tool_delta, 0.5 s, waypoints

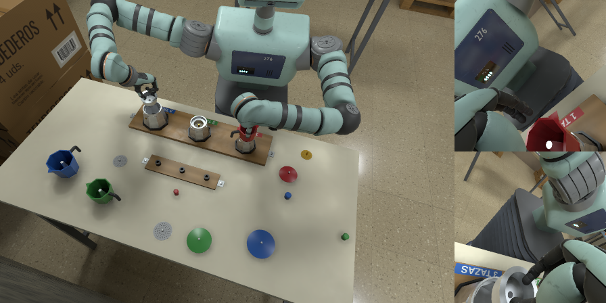R -242 678 672, -1 100 0, 79 1 61, 11, tips 13 22 104, 13 53 104, 5 37 61. L 103 696 566, 0 100 0, -15 0 -99, 71, tips 13 3 104, 18 -81 105, 3 -81 105. Base. Camera 821, 4 83 55, 100 -4 0

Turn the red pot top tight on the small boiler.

R501501500500500500506t500497501i499505501m500500500 L499499500500500495501t500500500i500500500m500500500 B500500500
